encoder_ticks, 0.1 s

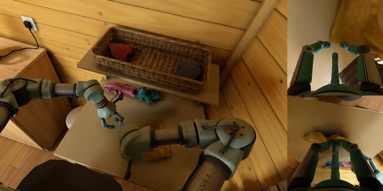R joints 98 30 -112 139 98 -89 70, 353 -110 149, 15 2 -99, 37 93 8, 1, tips 0 -9 148, 7 5 149, -6 4 149. L joints 76 29 -90 96 -112 73 -50, 495 28 96, -3 -42 -91, -5 -91 42, 31, tips 0 24 146, 20 -11 146, -20 -12 146. Torso joints 348. Base. Camera 118 -174 874, 60 13 -79, 29 -95 7
3166,2392,778,3628,3168,1032,2839,1,0,-9,148,7,5,149,-6,4,149,2910,2381,1019,3137,779,2881,1475,31,0,24,146,20,-11,146,-20,-12,146,348,0,0,2048

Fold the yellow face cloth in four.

3166,2392,778,3628,3168,1032,2839,20,0,13,136,-18,-10,129,19,-11,129,2876,2353,1021,3106,790,2849,1432,31,0,24,146,21,-12,146,-21,-12,146,348,0,0,2048
